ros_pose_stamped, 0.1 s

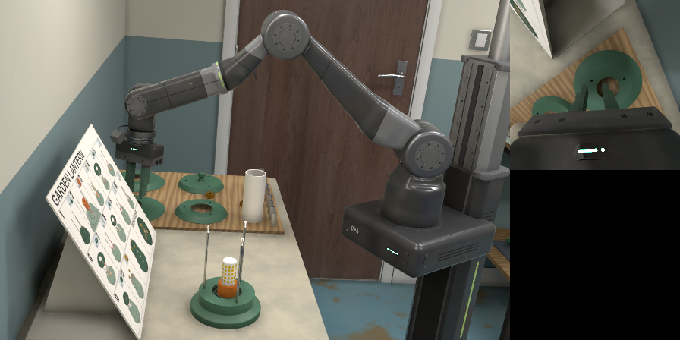R 624 -389 895, 9 6 -99, 53 -85 -1, 26. Base. Camera 1223 917 1478, -56 -76 -34, -82 56 9
pose: {position: {x: 0.6235, y: -0.3886, z: 0.8951}, orientation: {x: -0.960, y: -0.274, z: -0.050, w: 0.018}}
gripper: {position: 0.0265}
base: {forward: 0.0000, left: 0.0000, turn_left: 0.000}

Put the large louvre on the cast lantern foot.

pose: {position: {x: 0.6226, y: -0.4203, z: 0.8766}, orientation: {x: -0.959, y: -0.279, z: -0.050, w: 0.014}}
base: {forward: -0.0001, left: 0.0001, turn_left: 0.000}
